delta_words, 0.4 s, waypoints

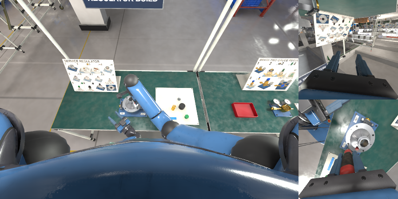R -94 709 349, 0 100 -1, -57 0 82, 30. L -251 767 259, -75 -3 66, -64 -22 -74, 49. Base. Camera 942, 0 89 45, 100 0 0

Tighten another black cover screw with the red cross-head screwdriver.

R right 1 down 2 near 2 cw 51 close 29 L right 0 B500500500
